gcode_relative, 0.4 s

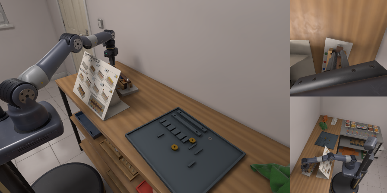R 692 253 117, 0 0 -100, 95 32 0, 15. Base. Camera 70 -826 649, 55 61 -57, 74 -67 0

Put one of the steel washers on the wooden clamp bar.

G91 G1 X0.8 Y0.1 Z-4.0 A0.0 B0.0 C0.0 S11.9
